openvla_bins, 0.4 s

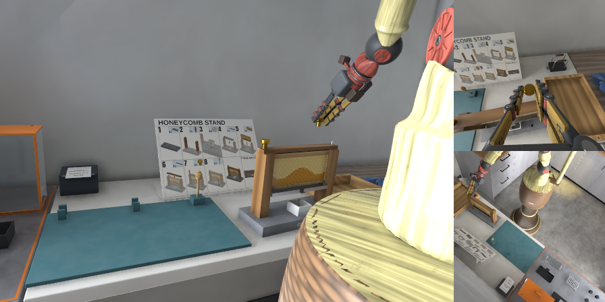R 304 -110 941, -28 52 81, 94 -2 34, 26. Base. Camera 1272, 7 -97 -24

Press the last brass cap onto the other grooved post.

163 150 135 128 130 129 0 128 128 128
